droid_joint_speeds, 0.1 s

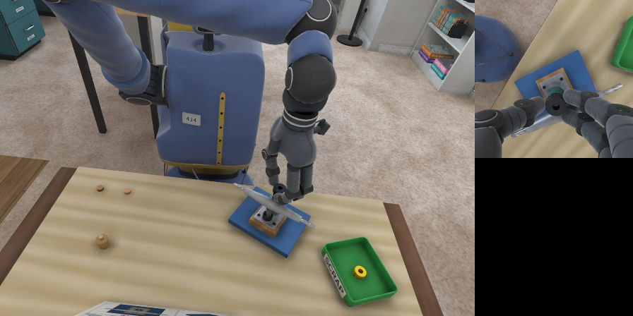R joints 141 3 -100 97 -76 50 159, 570 193 135, -1 0 -100, 89 45 -1, 22, tips 0 -23 176, 15 22 177, -15 21 178. Torso joints 225. Camera 1000 58 625, -72 6 -69, 0 100 8

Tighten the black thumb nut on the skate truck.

[0.11, -0.01, -0.14, 0.03, 0.17, 0.06, -1.78, 0.83, 0.000, 0.000, 0.000, 0.000, 0.000, 0.000, 0.000, 0.018, 0.001, 0.000]
